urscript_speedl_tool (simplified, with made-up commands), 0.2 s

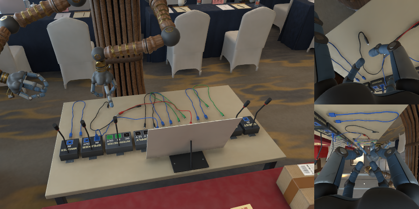R -641 742 1138, 86 49 17, 20 -62 76, 38, tips 0 -29 179, 28 0 178, 0 29 179, -29 0 179. L -328 862 1256, 0 100 0, 90 0 44, 23, tips 0 22 163, 144 0 160, 0 -21 163, -143 0 160. Base. Camera 965, 0 60 80, 100 0 0

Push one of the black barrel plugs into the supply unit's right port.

right: speedl(in_tool([0.000, 0.000, 0.000, 0.00, 0.00, 0.00]), a=5)
right: rq_move(206)
right: set_thumb([0.000, 0.000, 0.000])
right: set_index([0.000, 0.000, 0.000])
right: set_middle([0.000, 0.000, 0.000])
right: set_ring([0.000, 0.000, 0.000])
left: speedl(in_tool([-0.006, 0.008, 0.016, -0.01, 0.00, 0.46]), a=5)
left: rq_move(224)
left: set_thumb([0.000, 0.000, 0.000])
left: set_index([0.000, 0.000, 0.000])
left: set_middle([0.000, 0.000, 0.000])
left: set_ring([0.000, 0.000, 0.000])
set_base([0.000, 0.000, 0.00])
